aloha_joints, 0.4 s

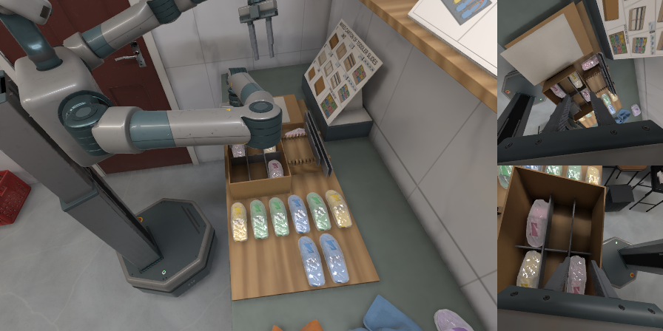R joints 89 42 -100 114 -84 98 14, 479 -252 927, -27 -22 -94, -83 54 11, 49. L joints 105 -8 -87 36 -61 93 -95, 695 -164 1189, -14 -37 -92, 61 -77 21, 48. Torso joints 722. Base. Camera 138 -887 1631, 33 56 -76, 80 -59 -8
[1.841, -0.147, -1.511, 0.628, -1.063, 1.615, -1.662, 0.37, 1.558, 0.728, -1.739, 1.986, -1.463, 1.711, 0.251, 0.38, 0.722, 0.000, 0.000, 0.000]

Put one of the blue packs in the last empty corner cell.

[1.844, -0.152, -1.510, 0.616, -1.063, 1.621, -1.667, 0.37, 1.693, 0.910, -1.665, 2.097, -1.416, 1.710, 0.173, 0.38, 0.720, 0.000, 0.000, 0.000]
